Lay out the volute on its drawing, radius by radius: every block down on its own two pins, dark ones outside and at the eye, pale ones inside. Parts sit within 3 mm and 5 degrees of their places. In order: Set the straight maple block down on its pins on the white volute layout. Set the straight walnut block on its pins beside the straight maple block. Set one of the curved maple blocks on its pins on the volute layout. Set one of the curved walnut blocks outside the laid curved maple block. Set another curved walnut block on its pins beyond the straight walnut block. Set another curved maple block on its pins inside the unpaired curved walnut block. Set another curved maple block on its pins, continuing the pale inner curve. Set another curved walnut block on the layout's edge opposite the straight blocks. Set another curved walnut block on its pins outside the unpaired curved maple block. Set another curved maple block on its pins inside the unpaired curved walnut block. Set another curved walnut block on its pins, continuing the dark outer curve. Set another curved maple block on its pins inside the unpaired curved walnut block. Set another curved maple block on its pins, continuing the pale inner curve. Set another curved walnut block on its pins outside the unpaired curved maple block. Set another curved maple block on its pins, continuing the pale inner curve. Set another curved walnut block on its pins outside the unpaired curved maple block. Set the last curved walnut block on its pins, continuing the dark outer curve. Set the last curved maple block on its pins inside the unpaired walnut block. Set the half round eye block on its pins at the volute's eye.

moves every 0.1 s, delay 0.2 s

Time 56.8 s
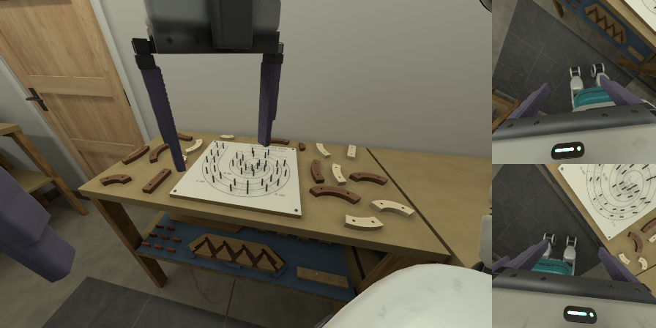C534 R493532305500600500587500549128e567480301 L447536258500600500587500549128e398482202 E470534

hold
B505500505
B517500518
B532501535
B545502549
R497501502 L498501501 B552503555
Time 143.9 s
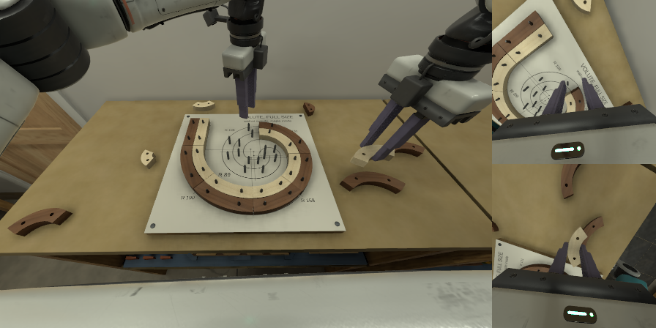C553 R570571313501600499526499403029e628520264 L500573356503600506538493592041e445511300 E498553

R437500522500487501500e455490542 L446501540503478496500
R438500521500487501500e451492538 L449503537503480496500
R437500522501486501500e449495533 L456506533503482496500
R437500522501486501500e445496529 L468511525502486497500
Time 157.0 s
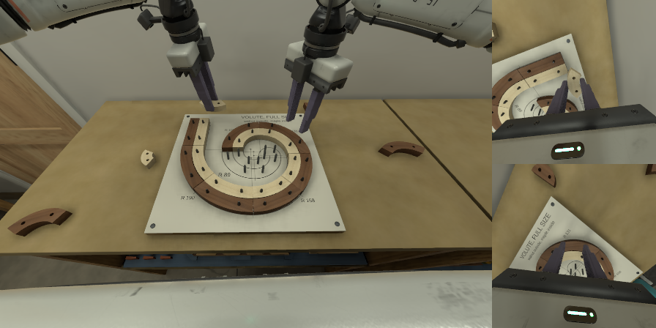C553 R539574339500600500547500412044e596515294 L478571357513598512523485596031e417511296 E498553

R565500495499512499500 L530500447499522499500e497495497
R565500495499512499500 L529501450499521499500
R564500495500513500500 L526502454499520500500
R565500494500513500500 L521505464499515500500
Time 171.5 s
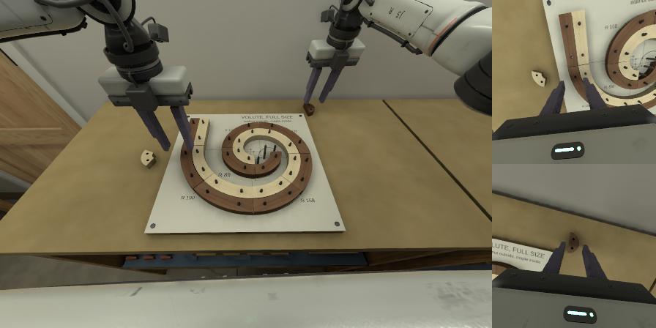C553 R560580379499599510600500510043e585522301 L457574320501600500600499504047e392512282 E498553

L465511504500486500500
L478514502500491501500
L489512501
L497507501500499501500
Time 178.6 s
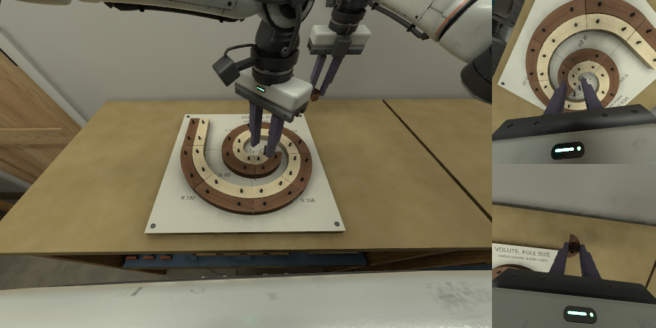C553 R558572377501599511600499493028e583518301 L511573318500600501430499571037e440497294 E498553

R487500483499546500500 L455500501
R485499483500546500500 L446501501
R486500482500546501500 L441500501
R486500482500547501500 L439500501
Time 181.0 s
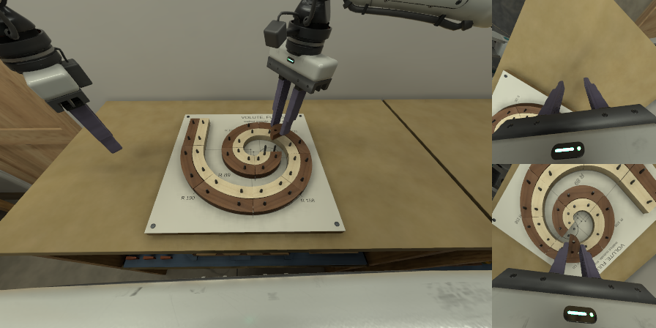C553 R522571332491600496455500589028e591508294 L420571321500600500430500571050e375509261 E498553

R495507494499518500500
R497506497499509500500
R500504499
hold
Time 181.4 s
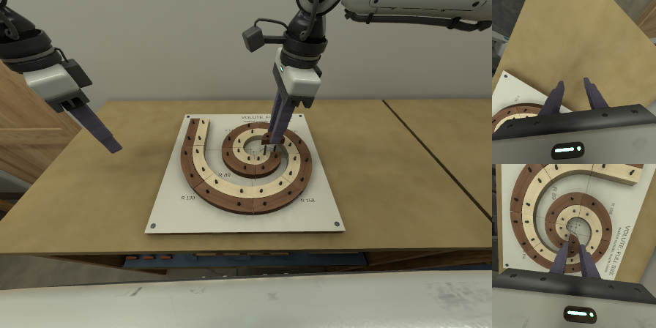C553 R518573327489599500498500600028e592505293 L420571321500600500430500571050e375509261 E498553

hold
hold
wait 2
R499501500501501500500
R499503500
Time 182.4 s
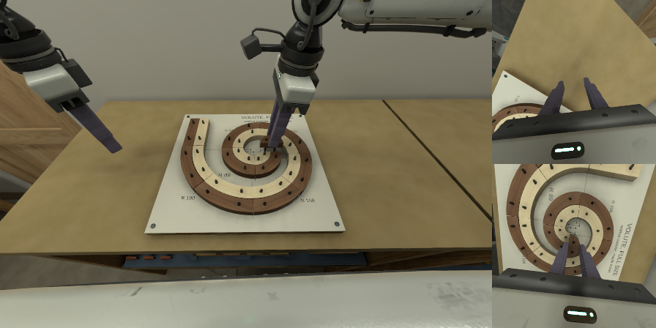C553 R518576327490599501501499600028e592506293 L420571321500600500430500571050e375509261 E498553

R500508500
R500509500
R500507500
R500504499500500500510
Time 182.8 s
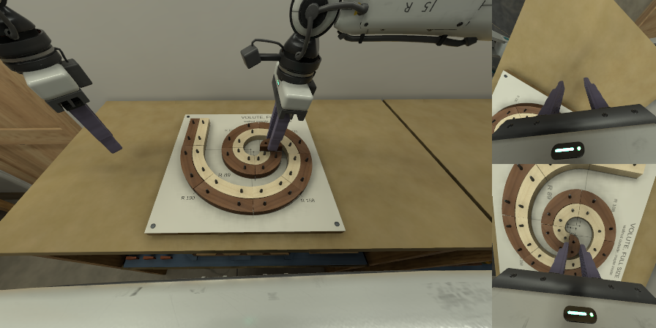C553 R518579327490599501501499600028e592507293 L420571321500600500430500571050e375509261 E498553

R500502499500500500506
R500502500
hold
hold
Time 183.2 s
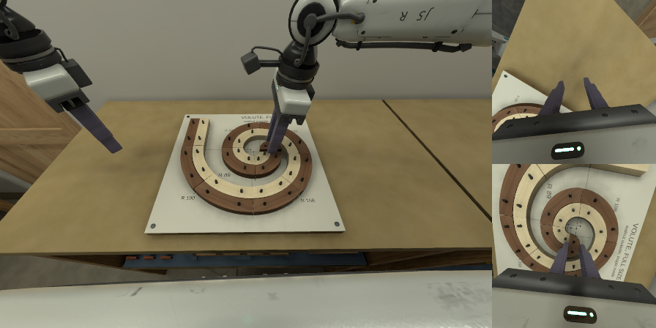C553 R518581326490599501501499600028e592508294 L420571321500600500430500571050e375509261 E498553

hold
R500499500
R500494500
R500487500
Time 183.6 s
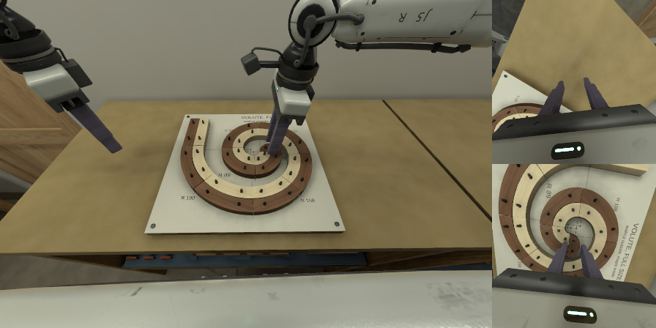C553 R518581327490599501501499600034e592508294 L420571321500600500430500571050e375509261 E498553

R500479500
R502474500500500500516
R508482500
R517493500500500499500e511495492
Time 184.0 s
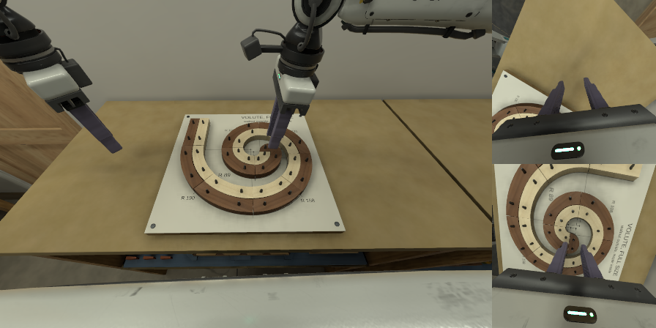C553 R518574327490599501501499600034e592506293 L420571321500600500430500571050e375509261 E498553

R531499499500500498500
R543500499500500498500
R552500499500500498500
R557500499499500497500
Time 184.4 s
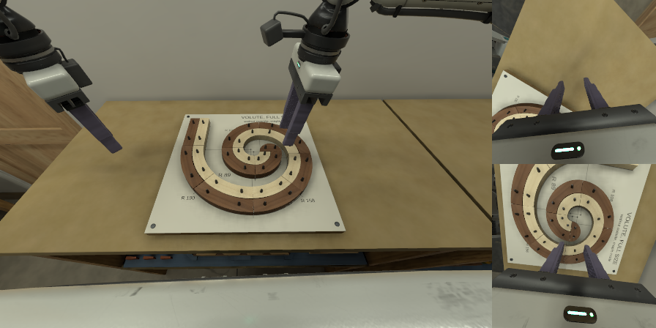C553 R528571326491600501501499600050e598504289 L420571321500600500430500571050e375509261 E498553

R559500499499500496500
R559500499500500496500
R557500499500500497500
R555501499499500497500e522508475
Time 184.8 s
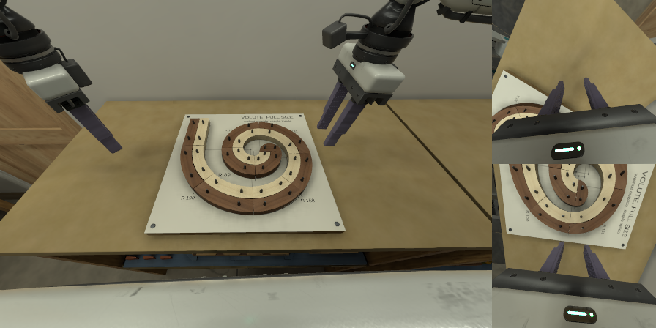C553 R554571326495600501501499600050e613508279 L420571321500600500430500571050e375509261 E498553

R546501499499500497500
R535499499500500497500
R522499500
R511500500
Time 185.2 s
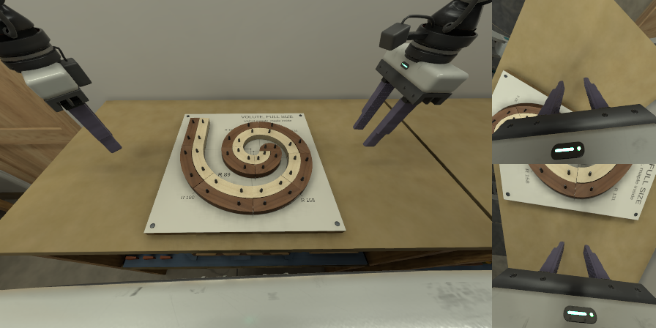C553 R576571325498600500501500600050e623512268 L420571321500600500430500571050e375509261 E498553

hold
hold
hold
R500500500
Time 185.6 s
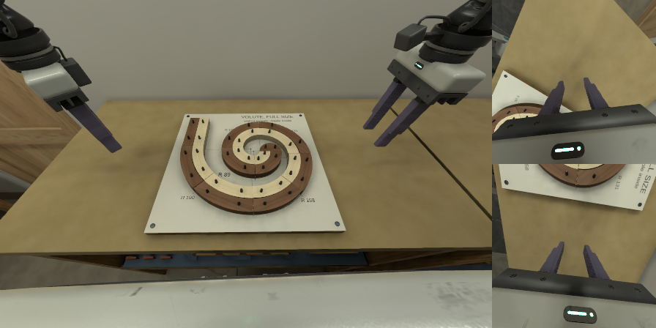C553 R580571325500600500501500600050e625513265 L420571321500600500430500571050e375508261 E498553

hold
hold
hold
hold
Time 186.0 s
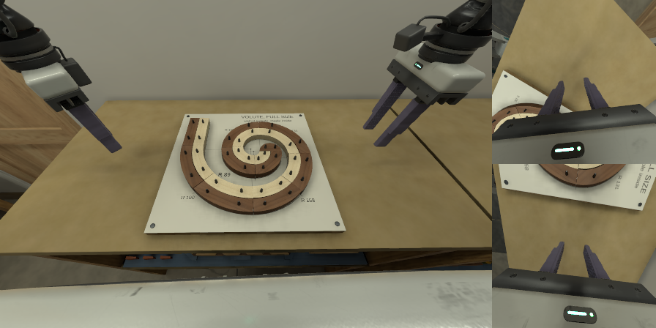C553 R580571325500600500501500600050e625513265 L420571321500600500430500571050e375508261 E498553

hold
hold
hold
hold
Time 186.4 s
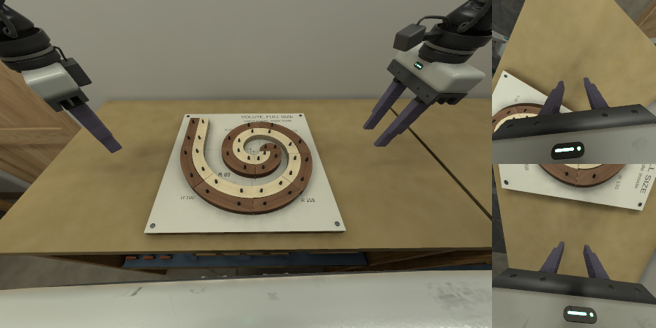C553 R580571325500600500501500600050e625513265 L420571321500600500430500571050e375508261 E498553

done
